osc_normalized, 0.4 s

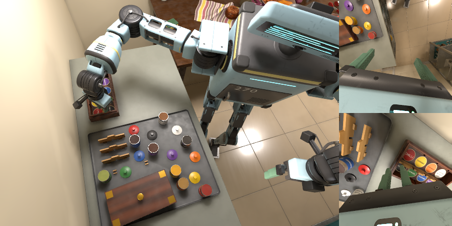R 241 -664 114, 0 0 -100, -39 -92 0, 24. L 480 20 357, 0 -1 -100, 0 100 -1, 110. Base. Camera 633 -360 946, -45 0 -89, -15 99 8

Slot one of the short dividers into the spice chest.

[0.246, 0.135, -0.002, -0.006, -0.001, -0.454, 0.56, 0.000, 0.000, 0.000, 0.000, 0.000, 0.000, -1.00, 0.000, 0.000, 0.000]
